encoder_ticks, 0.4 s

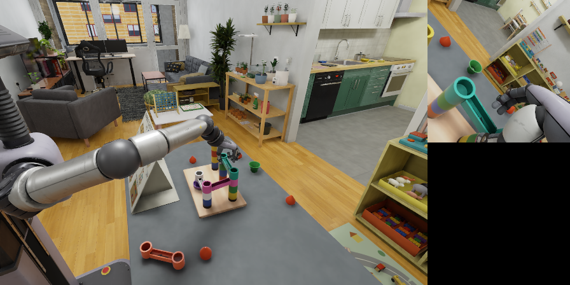R joints 117 30 57 68 -87 -54 45, 669 -155 179, 0 -1 -100, 99 -10 0, 39, tips 13 13 104, 20 64 105, 6 65 105, -9 35 52. Torso joints 722. Base. Camera 316 -720 636, 40 77 -49, 89 -46 0
3383,2390,2698,2825,1053,1429,2563,39,13,13,104,20,64,105,6,65,105,-9,35,52,722,0,0,2048

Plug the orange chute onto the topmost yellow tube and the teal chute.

3493,2679,2682,3164,1019,1446,2432,40,13,12,104,20,66,105,6,65,105,-9,34,55,723,0,0,2048
